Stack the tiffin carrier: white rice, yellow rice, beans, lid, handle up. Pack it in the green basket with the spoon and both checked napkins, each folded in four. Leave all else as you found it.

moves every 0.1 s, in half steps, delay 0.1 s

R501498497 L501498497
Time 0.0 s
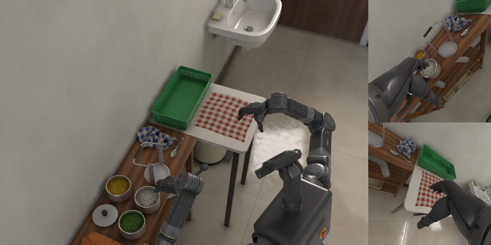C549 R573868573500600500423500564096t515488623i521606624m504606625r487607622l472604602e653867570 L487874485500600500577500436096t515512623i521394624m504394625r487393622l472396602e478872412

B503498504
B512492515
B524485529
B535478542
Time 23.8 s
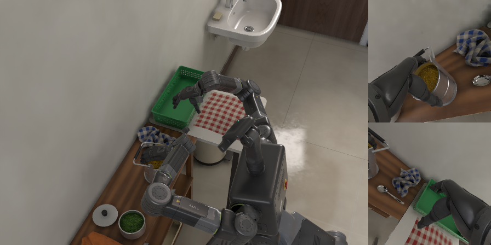C549 R501868598500600500405500531096t515488623i521606624m504606625r487607622l472604602e576867624 L468889537487599504595514473096t516514622i522386618m504389624r487390620l472394601e473833454

Lt499511495i500490494m500493495r500491494l500493495
Lt499511494i500493496m500496497r500494496l500496497
Lt500506496i499497499m500500499r500499499l500496497
Lt500499499i499501501m500502501r500502502
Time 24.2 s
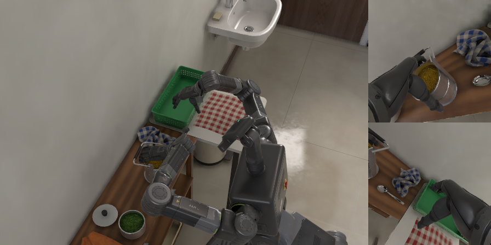C549 R501868598500600500405500531096t515488623i521606624m504606625r487607622l472604602e576867624 L468889537487599504595514473096t515524617i522377613m504383619r487382615l472389598e473833454

Lt500497501i500503502
Li500504503r500501501
Li500504503
Li500505503
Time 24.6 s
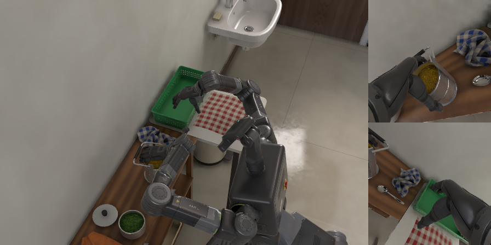C549 R501868598500600500405500531096t515488623i521606624m504606625r487607622l472604602e576867624 L468889537487599504595514473096t515522618i521380615m504385620r487384617l472388596e473833454

Lt500499500i500505503
L501490497t501500500
L503478497t500499500
L505458496t499500500
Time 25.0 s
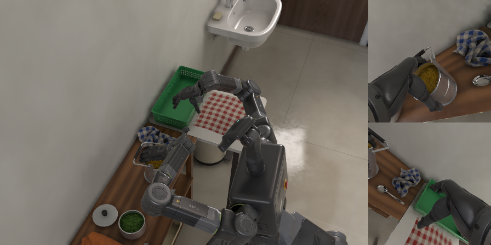C549 R501868598500600500405500531096t515488623i521606624m504606625r487607622l472604602e576867624 L468888537487599504595514473096t516521618i521385619m504385620r487384617l472388596e473833454

L508440497t499500500
L509420497
L513404495t501500500e519452495
L507400478t500503499i500497499m500498499r500498498l500498498e519448476
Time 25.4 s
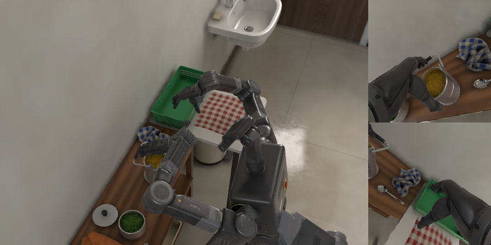C549 R501868598500600500405500531096t515488623i521606624m504606625r487607622l472604602e576867624 L470875537487599504595514473096t515521618i521386619m504385620r487384617l472388596e475828452

L498410454
L483440425i500498499m500498499
L470474405500498500500t500501499m500499499
L459496394
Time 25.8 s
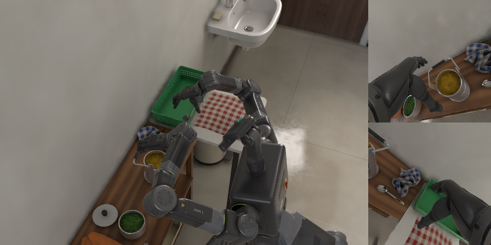C549 R501868598500600500405500531096t515488623i521606624m504606625r487607622l472604602e576867624 L468860526487599504595514473096t515523617i521383618m504383619r487383615l473388597e477820443

L459504394500498500500e499520392
L462504395e507522391
L462504395e514526393
L461504393500498500500e520532397
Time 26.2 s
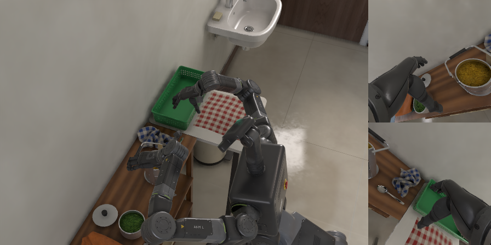C549 R501868598500600500405500531096t515488623i521606624m504606625r487607622l472604602e577867624 L459861505486599504596514474096t515523617i521383618m504382619r487382615l473388597e477824421

L459504394e526536397
L459506392500498500500e533540403
L459510394e540542405
L465530404500498500500e540544417
